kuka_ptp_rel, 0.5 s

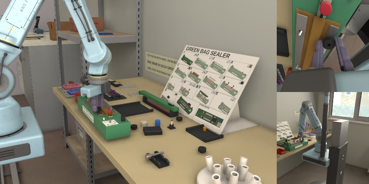R joints -12 25 -24 137 21 25 17, 398 -46 80, 0 0 -100, -86 -51 0, 23. Torso joints 457. Base. Camera 79 -977 417, 44 85 -28, 89 -46 0

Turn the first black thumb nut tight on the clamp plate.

PTP_REL {A1 -11.64, A2 4.39, A3 -17.02, A4 -0.37, A5 14.92, A6 6.84, A7 40.14}
GRIP(0.2)
